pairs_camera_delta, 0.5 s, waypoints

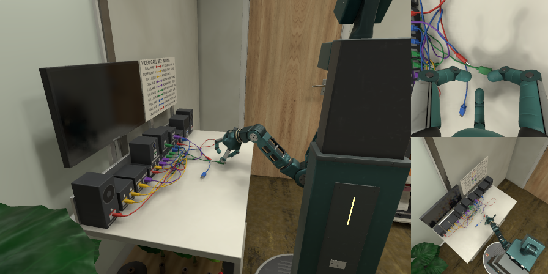R 82 98 1144, -39 69 61, 66 67 -34, 34, tips 0 -25 136, 22 13 136, -22 13 136. Base. Camera 535, -1 -94 -35

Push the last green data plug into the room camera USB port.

position x=+7 y=+3 z=+9 rotation rx=+0.2 ry=+1.1 rz=-0.2 grip=-1 thumb thumb_x=+0 thumb_y=+0 thumb_z=+0 index index_x=+0 index_y=+0 index_z=+0 middle middle_x=+1 middle_y=+0 middle_z=+0 | base forward=+0 left=+0 turn_left=+0.0
